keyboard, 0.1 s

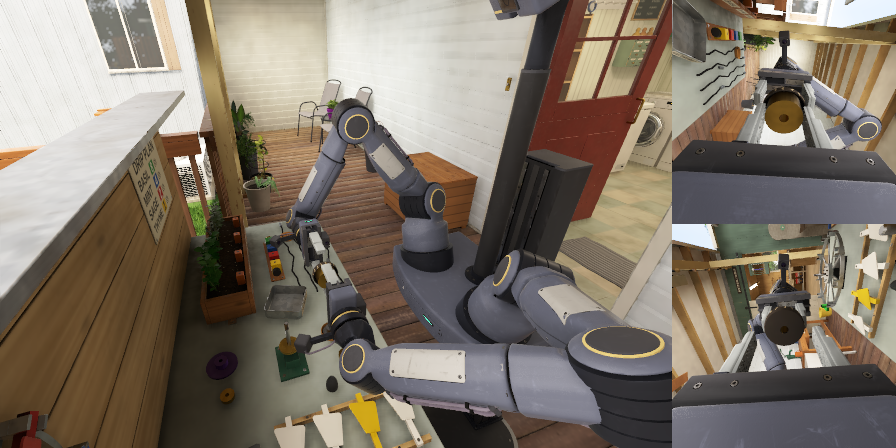R -46 440 579, 30 0 -95, 0 100 0, 70. L -30 441 524, -30 0 95, 0 -100 1, 45. Base. Camera 690, -1 50 87, 100 3 0

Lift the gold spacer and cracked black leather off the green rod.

R> d2 s5 x3 L> x10
